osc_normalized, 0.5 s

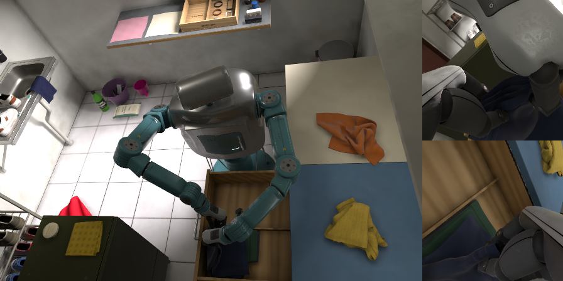R 554 -22 854, 33 -26 -91, 5 97 -26, 0, tips 14 36 125, 22 50 125, 8 51 126. L 618 -27 854, 0 -16 -99, -4 99 -16, 0, tips 22 -45 123, 21 -59 126, 5 -49 123. Base. Camera 1018 292 2121, -56 -22 -79, -5 97 -24

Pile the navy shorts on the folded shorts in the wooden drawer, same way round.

[0.007, 0.219, -0.102, -0.082, 0.022, -0.002, 1.00, 0.000, 0.000, 0.000, 0.000, 0.000, 0.000, 0.000, 0.000, 0.000, 0.006, 0.219, -0.099, -0.077, -0.002, 0.000, 1.00, 0.000, 0.000, 0.000, 0.000, 0.000, 0.000, 0.000, 0.000, 0.000, 0.000, 0.000, 0.000]
